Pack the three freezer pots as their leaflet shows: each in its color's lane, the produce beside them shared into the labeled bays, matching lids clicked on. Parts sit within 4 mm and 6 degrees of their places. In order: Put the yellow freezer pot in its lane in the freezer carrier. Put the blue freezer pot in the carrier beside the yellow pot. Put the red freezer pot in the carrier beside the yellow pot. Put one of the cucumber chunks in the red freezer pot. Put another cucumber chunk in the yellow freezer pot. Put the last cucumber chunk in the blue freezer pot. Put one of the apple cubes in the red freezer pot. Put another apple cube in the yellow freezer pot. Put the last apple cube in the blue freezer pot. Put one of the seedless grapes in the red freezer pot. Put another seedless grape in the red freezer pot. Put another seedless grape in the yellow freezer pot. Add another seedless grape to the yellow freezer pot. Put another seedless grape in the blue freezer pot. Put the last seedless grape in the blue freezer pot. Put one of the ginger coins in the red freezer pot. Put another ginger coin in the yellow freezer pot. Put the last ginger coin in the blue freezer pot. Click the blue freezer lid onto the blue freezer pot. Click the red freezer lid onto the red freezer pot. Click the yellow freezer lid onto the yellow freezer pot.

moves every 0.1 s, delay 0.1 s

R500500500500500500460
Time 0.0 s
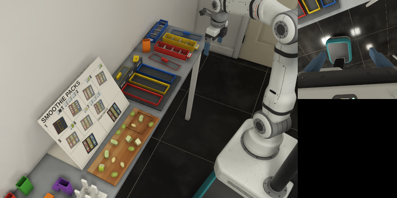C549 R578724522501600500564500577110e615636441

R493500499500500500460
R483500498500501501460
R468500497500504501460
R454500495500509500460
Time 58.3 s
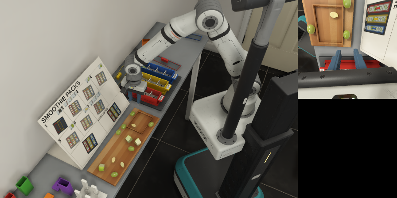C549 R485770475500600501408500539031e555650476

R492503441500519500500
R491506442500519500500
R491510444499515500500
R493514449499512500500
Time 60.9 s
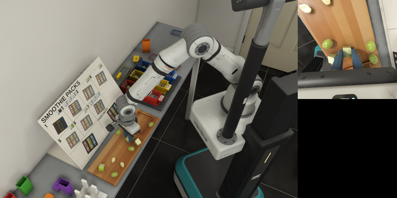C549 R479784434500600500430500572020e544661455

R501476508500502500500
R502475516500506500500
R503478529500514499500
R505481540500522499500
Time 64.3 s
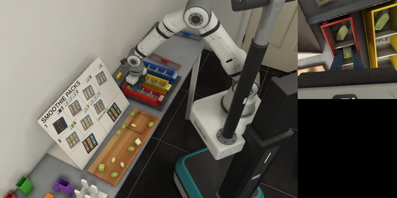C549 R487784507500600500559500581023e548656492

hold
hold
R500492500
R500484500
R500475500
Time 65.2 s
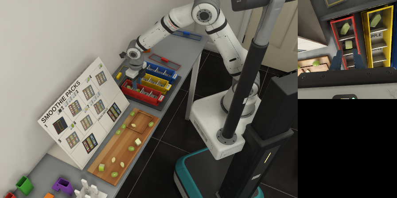C549 R487771505500600500556500583031e555651489

R501489470500474500500
R501493469500467500500
R501495468500463500500
R501497468500461500500
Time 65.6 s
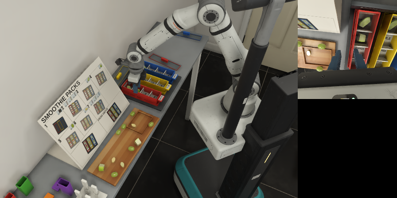C549 R488766492500600500520500598031e558648484

R501497468500461500500
R501498468500462500500
R501499467500462500500
R501500467500461500500
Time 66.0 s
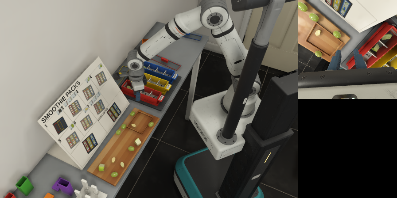C549 R488766479500600501466499594031e560647478

R500500468500461500500
R500500468500461500500
R500500468500462500500
R501501467499462500500
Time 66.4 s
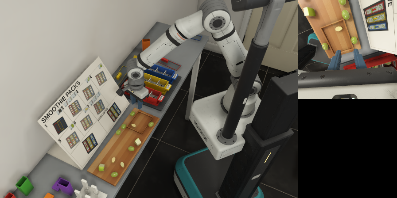C549 R488766466500600501422499562031e560647473

R501502468499461500500
R501504468500461500500
R501505468500461500500
R501506468500462500500
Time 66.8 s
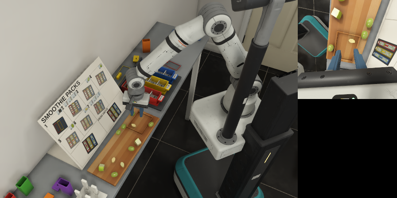C549 R489767453500600500401500512031e559648467

R501507469500462500500
R501509469500462500500
R500510470500463500500
R500514472499469500500
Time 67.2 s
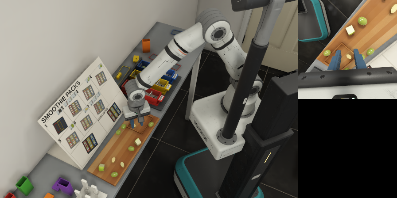C549 R489770440500600501409500459031e557650461

R500516475499476500500
R501518481500484500500
R501517488500491500500
R500511495
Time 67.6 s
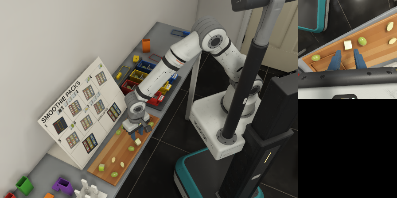C549 R489777431500600501426501433031e553654455

R500504499
hold
hold
R501503500500501500500
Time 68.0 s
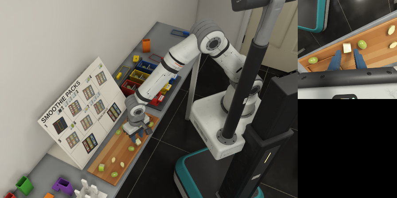C549 R489779430500600500426500432031e552655454

R502507499500502500500
R502510499500502500500
R500511500
R500510500
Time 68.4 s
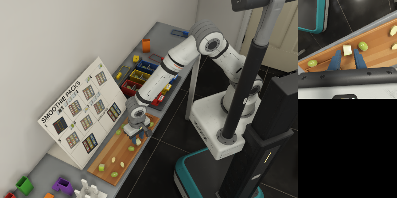C549 R490782430500600500425500434031e551656453

R500507500500500501488
R500504500
R500502500500500500500
hold
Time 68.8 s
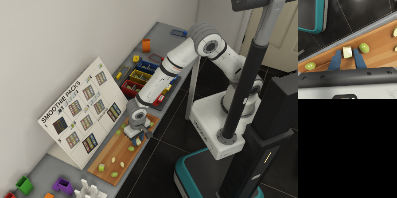C549 R490784430499600500425500434026e550657453

hold
hold
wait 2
R500491501
R500482502500501500500
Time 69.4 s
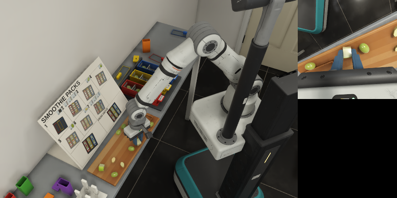C549 R490784430500600500425500434020e549657453

R501475508500504500500
R501474515500508500500
R502477523500515500500
R503480528500521500500
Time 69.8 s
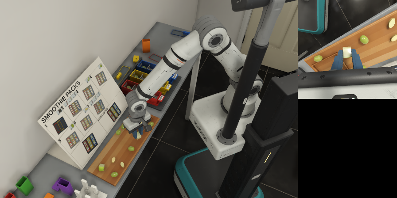C549 R490775434500600500420500440020e554653456

R503484533500528500500
R502486536500534500500
R503488539500538499500
R503490540500539499500
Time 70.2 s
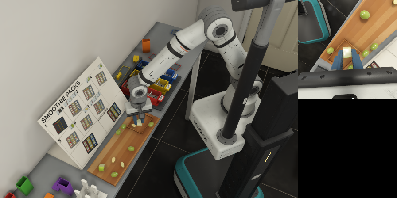C549 R491768448500600500402500478020e559648463

R503492540500539500500
R503494541501539500500
R504495541501539500500
R503496541500539500500
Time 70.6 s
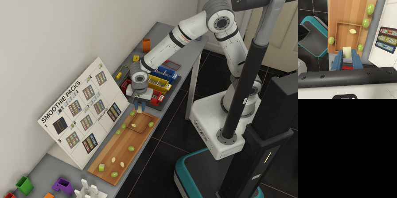C549 R492765464500600500406500533020e562646470

R503498541500539500500
R503499542500539499500
R503499542500539499500
R503499542500540500500
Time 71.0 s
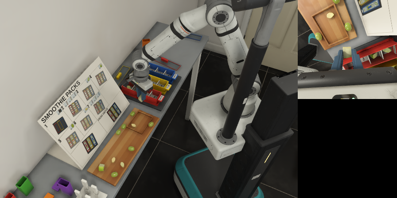C549 R493764481500600500437501578020e564645477

R503500541501540500500
R504500541501539500500
R503500541500539500500
R503501542500539500500
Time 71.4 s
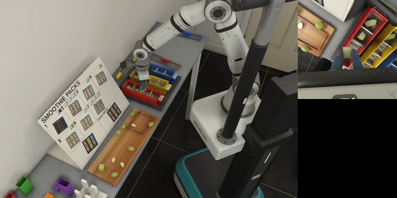C549 R495764498500600500488500599020e564645484

R503503541500539499500
R503506541500537499500
R503508542501533500500
R504511541501527500500
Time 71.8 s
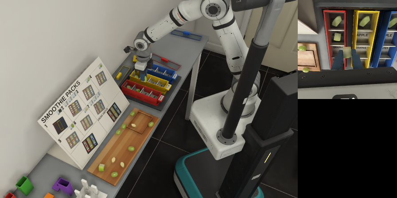C549 R496766515500600499541501591020e563646491

R503514532501517500500
R501515520500509500500
R501510509
hold
